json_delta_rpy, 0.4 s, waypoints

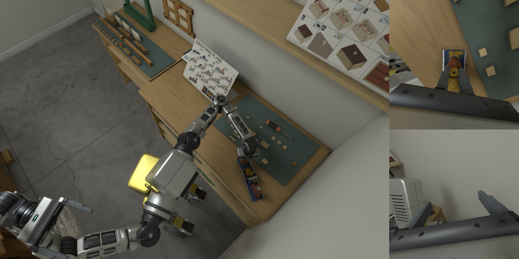R -39 -273 683, 97 6 -24, 8 -99 7, 110. L 337 329 85, -1 0 -100, 90 43 -1, 21. Base. Camera 314 -164 1321, -23 41 -88, 93 37 -7

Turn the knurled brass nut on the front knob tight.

{"right": {"position": {"x": 0.0, "y": 0.9, "z": -0.5}, "rotation": {"roll": 0.1, "pitch": 0.7, "yaw": -0.1}}, "left": {"position": {"x": 0.2, "y": 0.2, "z": 0.6}, "rotation": {"roll": -0.1, "pitch": -0.2, "yaw": -19.6}, "grip": 0.12}}
